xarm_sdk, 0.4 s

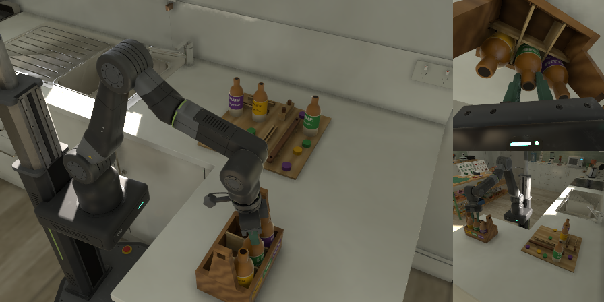R 634 -87 1066, 16 7 -99, -43 90 0, 25. Camera 827 -724 1924, -29 70 -65, 92 39 0
arm.set_servo_cartesian([634.3, -86.7, 1065.7, -179.7, 9.9, -154.5])
arm.set_gripper_position(193)

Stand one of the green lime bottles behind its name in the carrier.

arm.set_servo_cartesian([634.2, -86.4, 1065.9, -179.7, 9.9, -154.5])
arm.set_gripper_position(308)
